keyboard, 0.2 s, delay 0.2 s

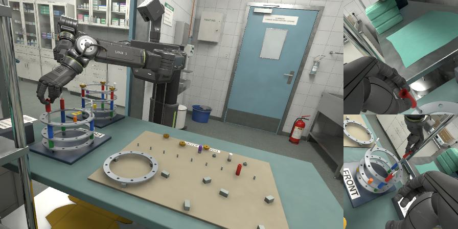R -440 141 859, 0 100 0, 19 0 -98, 30, tips 12 18 105, 20 61 105, 6 60 105, -8 34 55, -18 33 50. L -360 203 579, -24 97 4, 33 4 94, 7, tips 12 -30 104, 20 -50 106, 5 -49 104, -9 -36 47, -18 -36 43. Base. Camera 400, 4 33 94, 99 -13 0

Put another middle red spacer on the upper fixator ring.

L> f10 s1 x7
